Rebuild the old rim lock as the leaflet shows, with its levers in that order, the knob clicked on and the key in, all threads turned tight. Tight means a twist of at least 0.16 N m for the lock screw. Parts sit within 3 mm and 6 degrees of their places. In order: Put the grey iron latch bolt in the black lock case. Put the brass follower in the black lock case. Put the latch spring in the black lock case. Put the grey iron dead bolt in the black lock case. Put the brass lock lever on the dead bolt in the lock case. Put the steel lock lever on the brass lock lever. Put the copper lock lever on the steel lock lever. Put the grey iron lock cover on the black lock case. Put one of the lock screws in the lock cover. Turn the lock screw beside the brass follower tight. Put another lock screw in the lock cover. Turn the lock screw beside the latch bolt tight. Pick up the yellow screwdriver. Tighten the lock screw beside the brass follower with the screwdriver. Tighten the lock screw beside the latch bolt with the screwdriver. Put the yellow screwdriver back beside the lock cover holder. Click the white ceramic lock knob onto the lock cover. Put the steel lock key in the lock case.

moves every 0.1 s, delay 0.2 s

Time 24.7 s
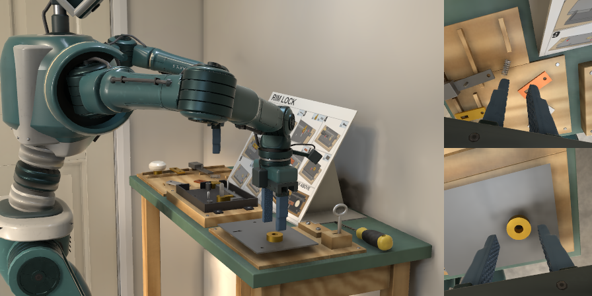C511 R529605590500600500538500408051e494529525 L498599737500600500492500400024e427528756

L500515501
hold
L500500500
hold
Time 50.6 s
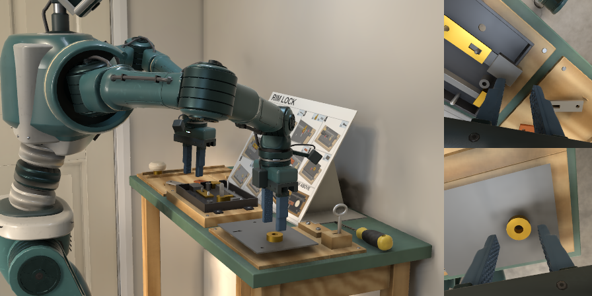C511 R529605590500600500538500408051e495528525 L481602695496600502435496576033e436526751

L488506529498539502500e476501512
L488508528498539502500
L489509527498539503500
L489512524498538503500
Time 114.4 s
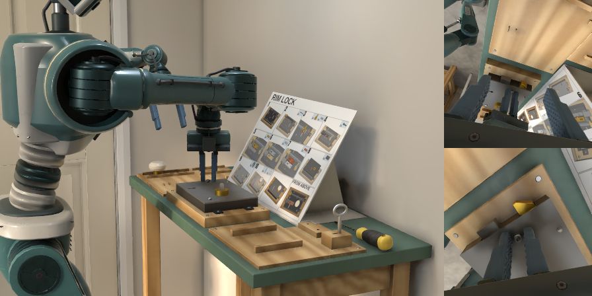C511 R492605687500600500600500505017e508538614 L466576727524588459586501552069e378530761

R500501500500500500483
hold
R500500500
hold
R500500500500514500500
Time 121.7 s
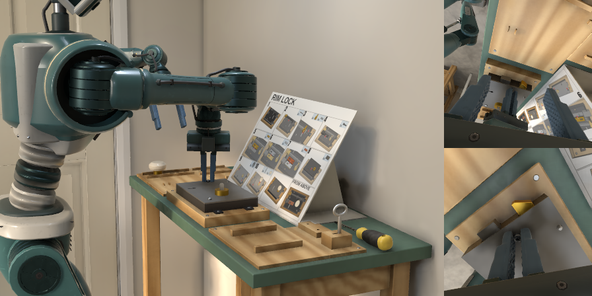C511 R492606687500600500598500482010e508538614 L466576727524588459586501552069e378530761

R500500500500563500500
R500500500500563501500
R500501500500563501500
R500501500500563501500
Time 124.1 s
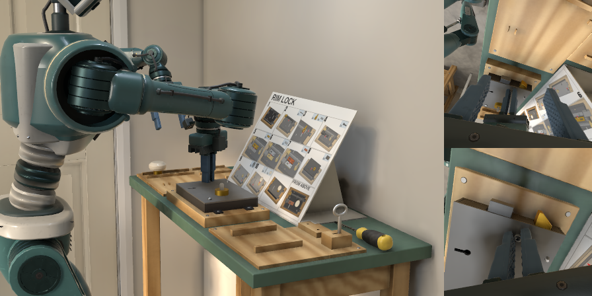C511 R492606687499600500575501566010e508547613 L466576727524588459586501552069e378530761

hold
hold
R500500500500486499500
R500500500500462499500
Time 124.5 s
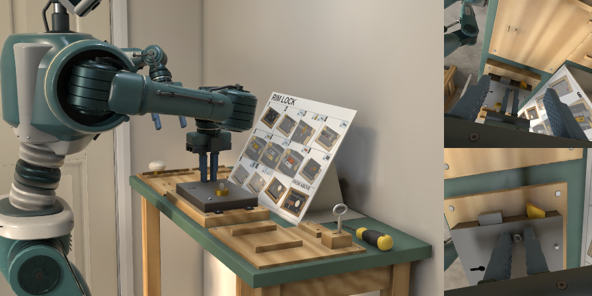C511 R492606687499600500588500547017e508547612 L466576727524588459586501552069e378530761

R500500500500444500500
R500500500500438500500
R500500500501438500500
R500500500501438499500
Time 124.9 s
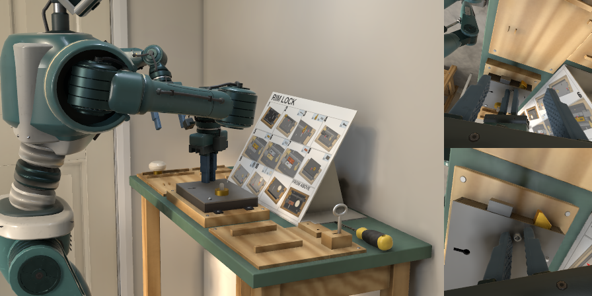C511 R492606687500600500539500592017e508545613 L466576727524588459586501552069e378530761

R500500500500437499500
R500500500500437499500
R500500500500437500500
R500500500500437500500
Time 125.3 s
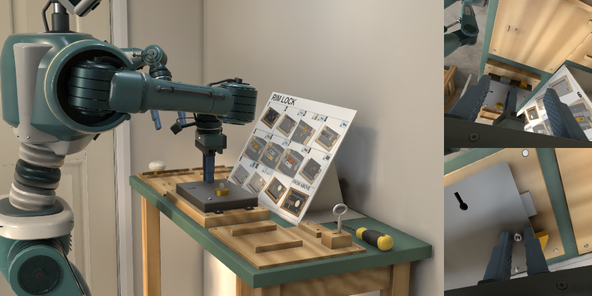C511 R492606687500600500453500588017e508543613 L466576727524588459586501552069e378530761

R500500500500437500500
R500500500501438500500
R500500500501438500500
R500500500501437499500
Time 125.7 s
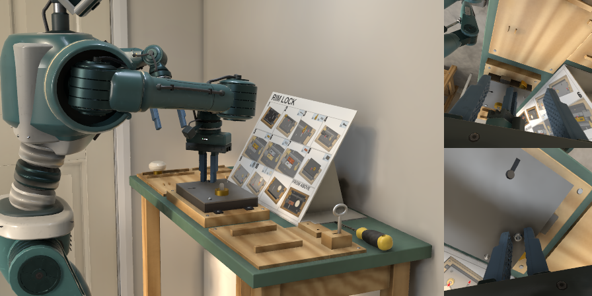C511 R492606687500600500402500518017e508542613 L466576727524588459586501552069e378530761

R500500500500437499500
R500499500500437500500
R500499500500437500500
R500500500500437500500
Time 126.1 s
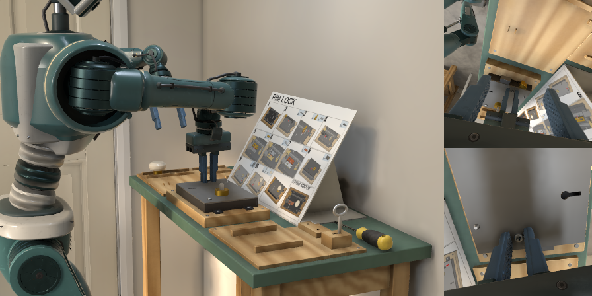C511 R492606687500600500425500434017e508540614 L466576727524588459586501552069e378530761

R500500500500437499500
R500500501501437500500
R500500500501437500500
R500500500500438500500
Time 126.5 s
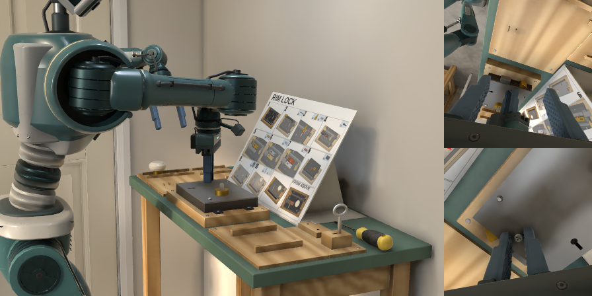C511 R492606687500600500506500400017e508539614 L466576727524588459586501552069e378530761

R500500500500438499500
R500500500500438499500
R500500500500437500500
R500499500500437500500
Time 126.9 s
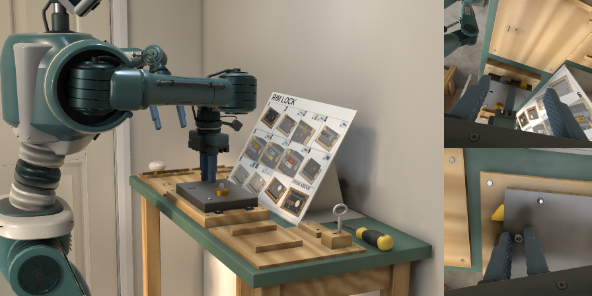C511 R492606687500600500581500441017e508538614 L466576727524588459586501552069e378530761

R500500500501451500500
R500500500501475500500
R500500500500492500500
hold
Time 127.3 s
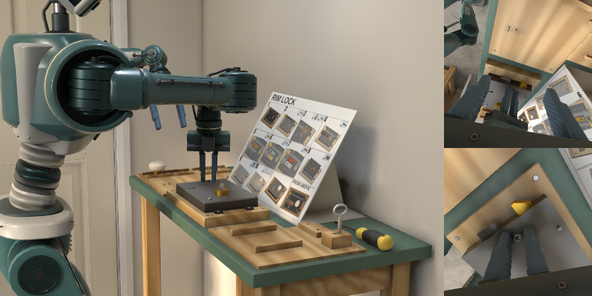C511 R492606687500600501600500505017e509538613 L466576727524588459586501552069e378530761

hold
R500500500500501500483
hold
hold
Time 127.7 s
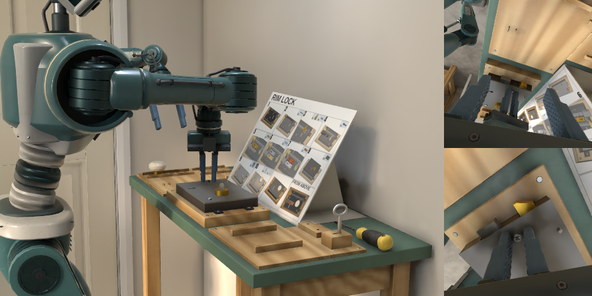C511 R492605687500600500600500505012e508538614 L466576727524588459586501552069e378530761

hold
R500500500500513500500
R500500500500537500500
R500501500500556500500
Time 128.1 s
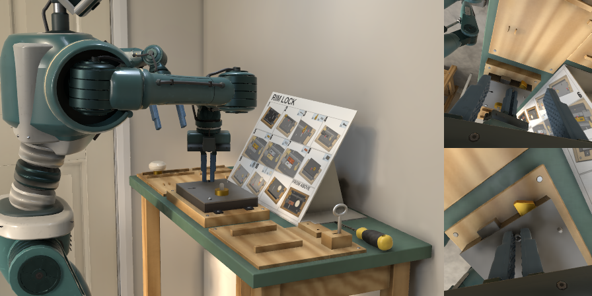C511 R492605687500600500600500499009e508538614 L466576727524588459586501552069e378530761

R500501500499562500500
R500501500499563501500
R500501500500562501500
R500501500500563500500
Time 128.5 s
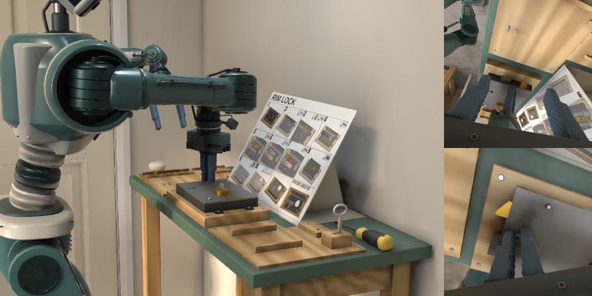C511 R492606687500600500567499425009e508538614 L466576727524588459586501552069e378530761

R500501500500563500500
R500501500500563501500
R499501501500563501500
R499501501500563501500
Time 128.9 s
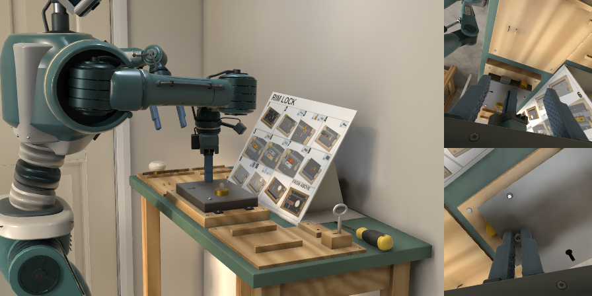C511 R492606687500600499483500401009e508539614 L466576727524588459586501552069e378530761

R500501501500563500500
R500501501500563500500
R500501501500562500500
R500501501500563500500
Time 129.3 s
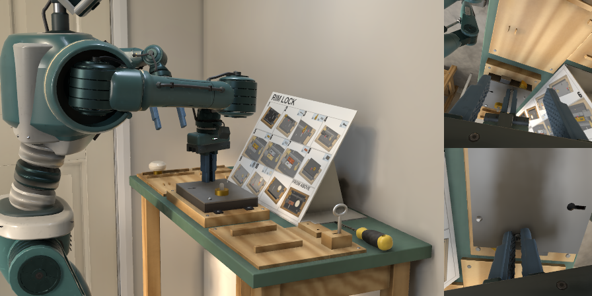C511 R492606687500600499412500452009e508541614 L466576727524588459586500552069e378530761

R500501502500563500500
R500501502500563500500
R501501502501563500500
R501501502501563500500
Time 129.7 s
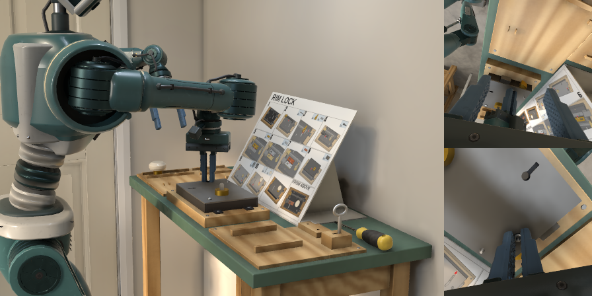C511 R492606687500600499408500538009e508542614 L466576727524588459586500552069e378530761

R501501501500563500500
R501501501500563501500
R501501501500563500500
R501501501500563500500
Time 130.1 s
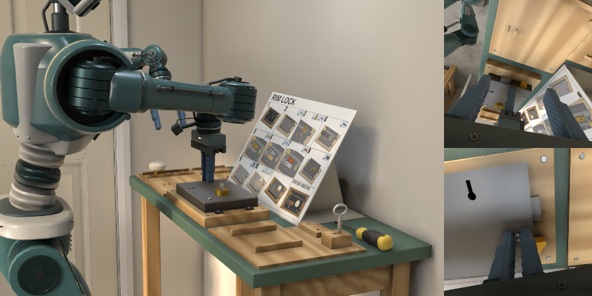C511 R492606687499600499473500596009e508544613 L466576727524588459586501552069e378530761

R502501501500563500500
R502501501500563500500
R502501501500562500500
R501501500500550500500
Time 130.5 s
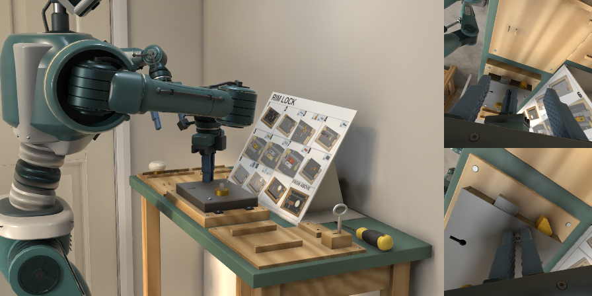C511 R492606687500600500558500581009e508546613 L466576727524588459586500552069e378530761

R501501500500526500500
hold
R501500500500501500500
hold
